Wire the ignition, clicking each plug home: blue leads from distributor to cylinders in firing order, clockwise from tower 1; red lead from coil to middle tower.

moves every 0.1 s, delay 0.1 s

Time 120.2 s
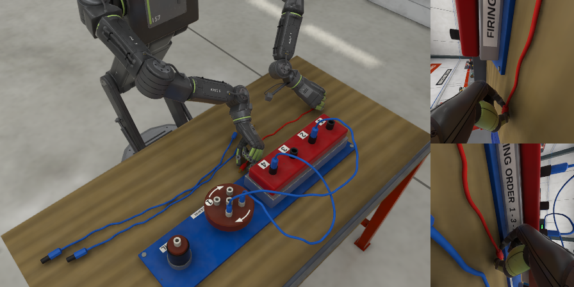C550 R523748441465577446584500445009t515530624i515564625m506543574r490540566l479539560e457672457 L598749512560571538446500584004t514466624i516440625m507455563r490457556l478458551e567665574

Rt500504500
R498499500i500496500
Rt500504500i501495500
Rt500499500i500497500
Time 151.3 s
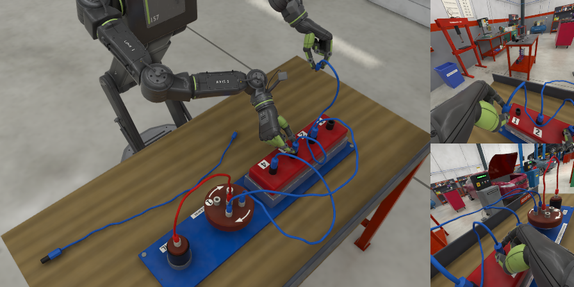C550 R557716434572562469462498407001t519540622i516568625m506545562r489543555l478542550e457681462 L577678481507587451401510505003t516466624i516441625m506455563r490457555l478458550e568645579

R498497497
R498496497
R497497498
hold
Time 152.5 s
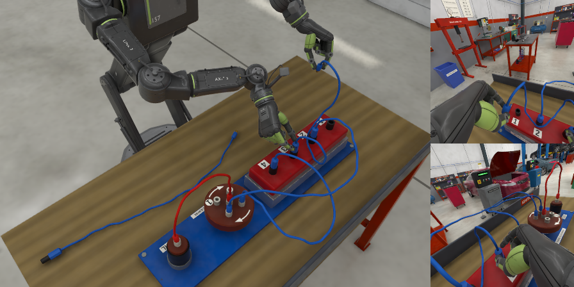C550 R554709434569567474467498406011t516532622i515572625m506544563r489542556l478542551e454676457 L577678480507587451401510504003t516466624i516441625m506455563r490457555l478458550e568645579

R474467509498489514500t499491502i500498500m500501507r501498507l501498506 L498503495499499500500
R465467509498488515500m500500506r500499504e477476478 L499505494499498500500
R458469509497488515500m500500505l500500503e471474477 L499506493499498500500
R452473508497488516500m500500502r500500502l500500502e468476479 L499505493498498499500
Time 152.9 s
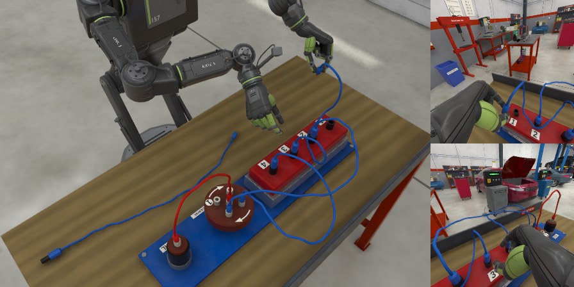C550 R540695438557580482484489402019t515523624i515571625m506544572r490540562l478540557e444666448 L577680477508586450400510501003t516466624i516441625m506455563r490457555l478458550e567646576

R449477507497488516500m500500502r500500502e465478481 L499506494498498500500
R447481504498488516500r500500502l501500501 L499506494498497500500
R446486501498488516500r500500502l501500501 L499507494498497500500
R445489498497488516500m500500501r500500502 L499506494498497500500
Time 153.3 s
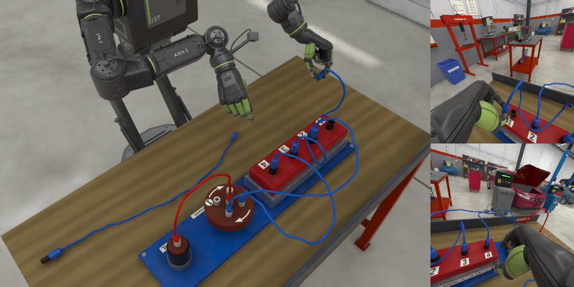C550 R517688440540591487505483402019t515523624i515571625m506544573r490540565l479540559e427657440 L578683474510585448401510497003t516466624i516441625m506455563r490457555l478458550e567648573

R445493496497488516500 L499507494498497500500
R445496494498489516500e453487494 L499507494498497500500e498503491
R446498493498489516500e451488497 L500507495498497500500e498501492
R446501491498488516500e450493501 L500506495498497500500
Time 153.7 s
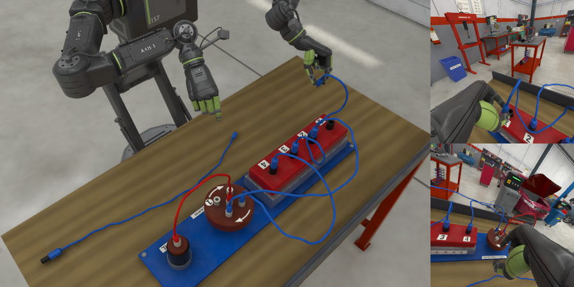C550 R493686438520597488526483405019t515523624i515571625m507544574r490540566l479540559e407652438 L578687471512583446401509493003t516466624i516441625m506455563r490457555l478458550e566649570

R447505489498488516500e449497504 L499506495498498500500
R450507487497488516500e452497508 L499506495498498500500e499501495
R452509487497488516500 L500506495498497500500e498508492
R457509487497488515500 L500506496e498509494
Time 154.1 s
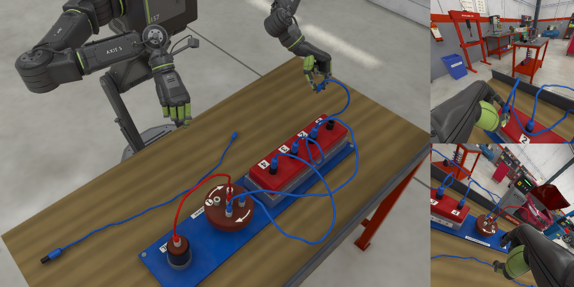C550 R470690432499599485547488412019t515523624i515571625m507544574r490540566l479540559e385651441 L578690469514582444401509489003t516466624i516441625m506455563r490457555l478458550e565651567

R463508487497488515500 L500505497499498500500
R470509489497489515500 L501503498
R475509490498490514500 L501503499499499500500
R480508492498492511500 L500503499499499500500
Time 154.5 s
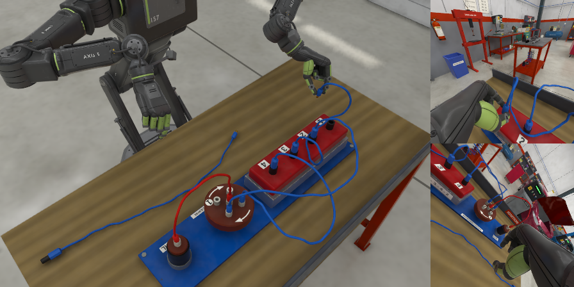C550 R456694426480596480562497422019t515523624i515571625m507544574r490540566l479540559e374652445 L578692467515581443401509486003t516466624i516441625m506455563r490457555l478458550e565653565

R485506493498495507500 L500502499
R490503496499497504500
R494501498 L500499501
hold
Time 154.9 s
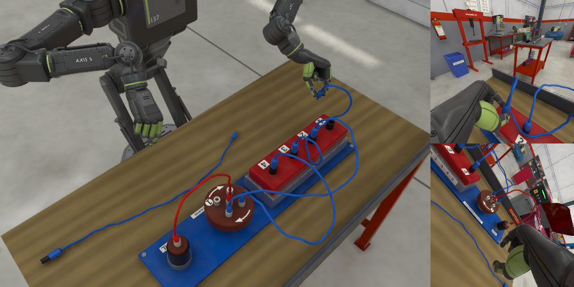C550 R450696424474594478566500425019t515523624i515571625m507544574r490540566l479540559e370652447 L578693466515581443401509486003t516466624i516441625m506455563r490457555l478458550e565653564

hold
R500499501
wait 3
R501498503 L501499502
R502498503 L502499503
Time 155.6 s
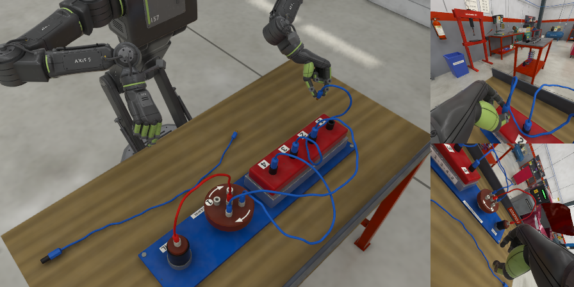C550 R450696424474594478566500425019t515523624i515571625m507544574r490540566l479540559e370652447 L578693466515581443401509486003t516466624i516441625m506455563r490457555l478458550e565653564

hold
hold
hold
B500498500
